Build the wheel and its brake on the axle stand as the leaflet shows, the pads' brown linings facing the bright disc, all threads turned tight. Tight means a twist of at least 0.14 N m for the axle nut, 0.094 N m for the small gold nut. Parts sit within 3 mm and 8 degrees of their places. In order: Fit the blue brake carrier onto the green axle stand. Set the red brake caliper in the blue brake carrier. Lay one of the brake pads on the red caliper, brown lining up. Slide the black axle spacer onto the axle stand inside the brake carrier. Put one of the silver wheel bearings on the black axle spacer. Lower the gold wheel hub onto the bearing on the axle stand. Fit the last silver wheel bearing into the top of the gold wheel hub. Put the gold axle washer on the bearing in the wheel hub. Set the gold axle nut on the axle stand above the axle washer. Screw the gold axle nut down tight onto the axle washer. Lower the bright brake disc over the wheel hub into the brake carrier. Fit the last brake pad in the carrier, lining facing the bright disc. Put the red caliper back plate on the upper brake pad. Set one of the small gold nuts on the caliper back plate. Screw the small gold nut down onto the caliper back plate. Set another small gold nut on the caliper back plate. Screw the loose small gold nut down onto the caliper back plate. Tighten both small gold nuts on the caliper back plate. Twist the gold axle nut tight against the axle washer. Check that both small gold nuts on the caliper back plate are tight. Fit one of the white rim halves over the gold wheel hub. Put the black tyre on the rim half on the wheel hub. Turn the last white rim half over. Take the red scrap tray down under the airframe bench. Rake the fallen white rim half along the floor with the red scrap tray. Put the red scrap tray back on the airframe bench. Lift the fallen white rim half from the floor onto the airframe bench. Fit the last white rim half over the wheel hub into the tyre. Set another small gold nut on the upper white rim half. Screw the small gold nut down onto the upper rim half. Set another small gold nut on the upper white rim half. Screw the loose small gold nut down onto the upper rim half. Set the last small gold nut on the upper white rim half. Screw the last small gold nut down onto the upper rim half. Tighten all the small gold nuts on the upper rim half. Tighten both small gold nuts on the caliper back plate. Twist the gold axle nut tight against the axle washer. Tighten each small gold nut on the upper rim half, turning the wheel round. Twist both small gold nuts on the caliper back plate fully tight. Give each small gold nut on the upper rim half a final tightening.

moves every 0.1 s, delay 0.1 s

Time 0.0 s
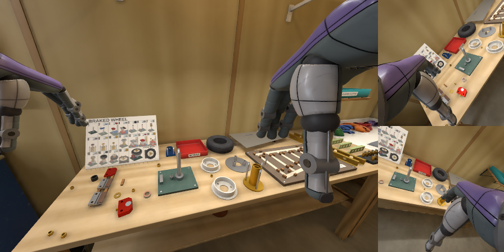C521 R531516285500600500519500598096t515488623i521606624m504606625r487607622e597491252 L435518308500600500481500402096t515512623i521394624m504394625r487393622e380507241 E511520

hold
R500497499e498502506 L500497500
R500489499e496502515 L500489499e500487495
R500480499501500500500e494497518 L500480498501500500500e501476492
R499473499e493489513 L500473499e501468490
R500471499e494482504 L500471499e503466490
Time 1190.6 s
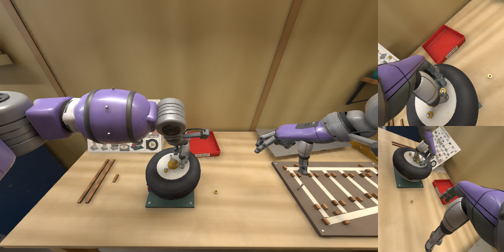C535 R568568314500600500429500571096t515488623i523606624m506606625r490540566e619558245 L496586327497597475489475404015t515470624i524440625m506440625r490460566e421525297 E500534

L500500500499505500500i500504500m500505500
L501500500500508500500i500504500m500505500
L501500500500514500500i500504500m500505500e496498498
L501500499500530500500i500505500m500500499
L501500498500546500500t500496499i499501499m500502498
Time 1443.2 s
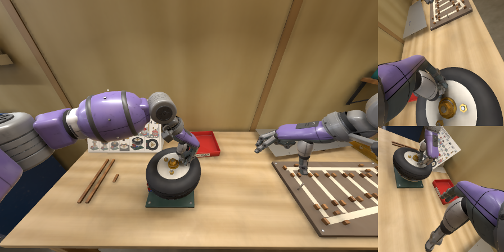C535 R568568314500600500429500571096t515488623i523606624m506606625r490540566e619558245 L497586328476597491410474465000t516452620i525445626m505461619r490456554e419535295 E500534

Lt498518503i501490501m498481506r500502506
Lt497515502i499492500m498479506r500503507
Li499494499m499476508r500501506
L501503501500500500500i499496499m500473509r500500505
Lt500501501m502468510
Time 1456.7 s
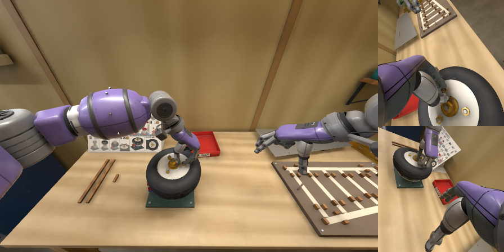C535 R568568314500600500429500571096t515488623i523606624m506606625r490540566e619558245 L497586328474597496405474483016t515470624i522446622m506433627r490460566e419533296 E500534

Li503476506
L500506501500500500500i504474506m500502499
L500506501500497500500i504473505
L500505502499480500500i503481503
L499501503500462501500i501493501
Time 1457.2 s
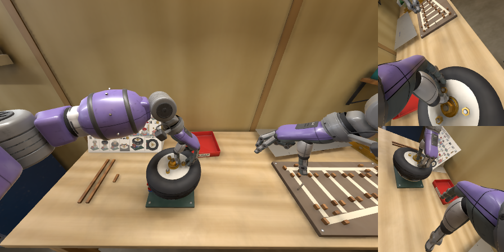C535 R568568314500600500429500571096t515488623i523606624m506606625r490540566e619558245 L497586328475597496405475482022t515471624i524432627m506436626r490460566e419534296 E500534

L499503503500452501500i501497500
L499504502500452500500i500503499e499493500
L499504502501469500500i499504499
Li498504500
L498502501500497501500i498504500
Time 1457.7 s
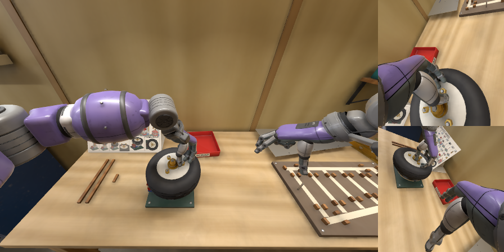C535 R568568314500600500429500571096t515488623i523606624m506606625r490540566e619558245 L497586328484597480437475426023t515471624i526430626m506436626r490460566e418531295 E500534

Li498505499
Li498505499
Li498506499
Li498507498
L495502500500502501500i498508498
L493502500500504501500i497509498
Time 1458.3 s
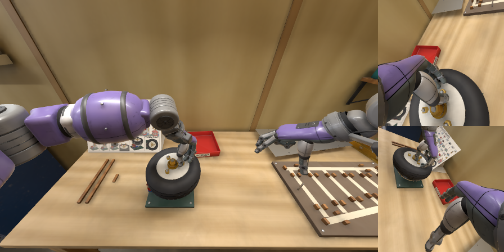C535 R568568314500600500429500571096t515488623i523606624m506606625r490540566e619558245 L497586328485597480439475425022t515471624i525432626m506436626r490460566e418531295 E500534

L493502500i497510498
Li497511497
Li497513497
Li497514496
Lt500497500i498509498m500503500
Lt500495500i499506499m500505500
Li499505499m500506500
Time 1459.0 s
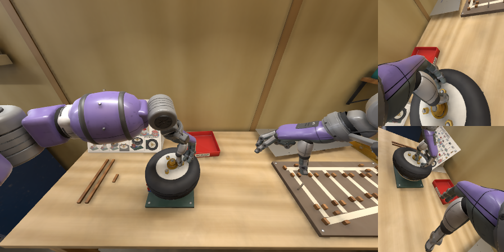C535 R568568314500600500429500571096t515488623i523606624m506606625r490540566e619558245 L497586328484597481436475427020t515469624i525431626m506438626r490460566e417531295 E500534

Lt500495500i499505499m500506500
Lt500496500i498505499m500506500
Lt499496500m500501499
Lt500498499i498506498m500503498
Lt500494497i498509498m500505497r500500499
Lt501489495i498512497m500508496r500500497
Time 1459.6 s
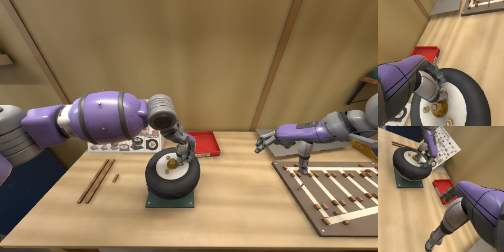C535 R568568314500600500429500571096t515488623i523606624m506606625r490540566e619558245 L496586328484597481437475427013t515463624i525430626m506442626r490460566e417531295 E500534

Lt501487495i498513497m499509496
Lt501487496r500500497
Lr500500497
hold
Lr500500497
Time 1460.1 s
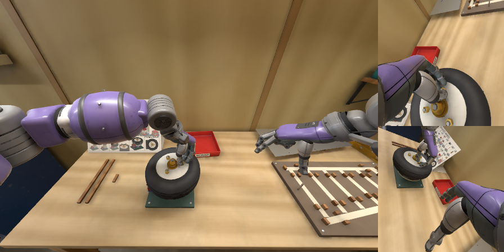C535 R568568314500600500429500571096t515488623i523606624m506606625r490540566e619558245 L496586328484597481437475427006t516462624i524441624m506442626r490460561e417531295 E500534

hold
L498502500499501501500t501485494i499501499m500512495r500499497
L498502500499507501500t502474487i498507497m499517491
L498502500500514501500t504467482i498511496m499521489r500499499
L499502500500526501500t503468482m499522488r500499499
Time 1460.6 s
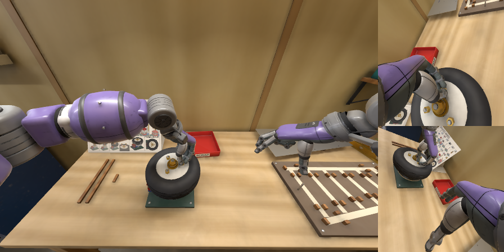C535 R568568314500600500429500571096t515488623i523606624m506606625r490540566e619558245 L496586328482597482432475431000t518458622i522445622m505441626r490459557e417531295 E500534

L498503500499537501500t502472484
L498503500499544501500r499499499
L499503500500545500500e507505503
L499503500500530500500
hold
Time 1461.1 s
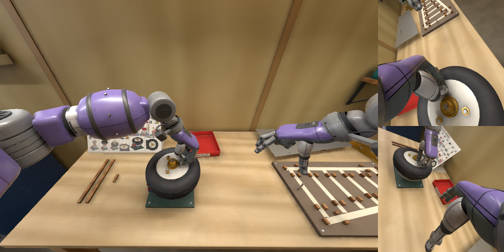C535 R568568314500600500429500571096t515488623i523606624m506606625r490540566e619558245 L496586328475597497404474487000t523455621i523445623m504445625r489457556e419533296 E500534

hold
hold
hold
L498502501500492500500
L498502501500485500500
L498503501500488500500
